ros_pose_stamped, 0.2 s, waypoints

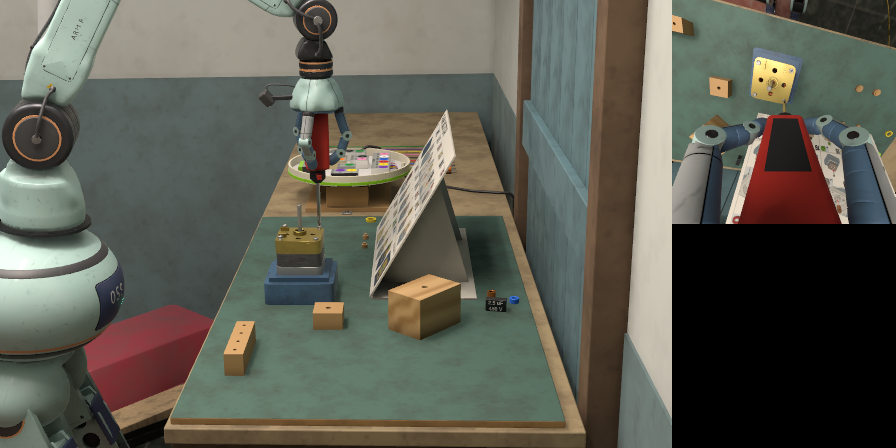R 456 90 258, 0 1 -100, 31 95 1, 37, tips 0 -27 145, 25 16 145, -20 11 145. Base. Camera 614 -1718 693, -7 95 -29, 100 6 -2
pose: {position: {x: 0.4561, y: 0.0903, z: 0.2583}, orientation: {x: -0.156, y: -0.988, z: -0.005, w: 0.003}}
gripper: {position: 0.0375}
thumb: {thumb_x: 0.0000, thumb_y: -0.0274, thumb_z: 0.1447}
index: {index_x: 0.0250, index_y: 0.0164, index_z: 0.1455}
middle: {middle_x: -0.0199, middle_y: 0.0114, middle_z: 0.1450}
base: {forward: 0.0000, left: 0.0000, turn_left: 0.000}

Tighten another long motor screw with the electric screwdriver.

pose: {position: {x: 0.4550, y: 0.0901, z: 0.2523}, orientation: {x: -0.161, y: -0.987, z: -0.003, w: 0.007}}
gripper: {position: 0.0226}
thumb: {thumb_x: 0.0000, thumb_y: 0.0129, thumb_z: 0.1182}
index: {index_x: -0.0201, index_y: -0.0155, index_z: 0.1015}
middle: {middle_x: 0.0248, middle_y: -0.0130, middle_z: 0.1010}
base: {forward: 0.0000, left: 0.0001, turn_left: 0.000}
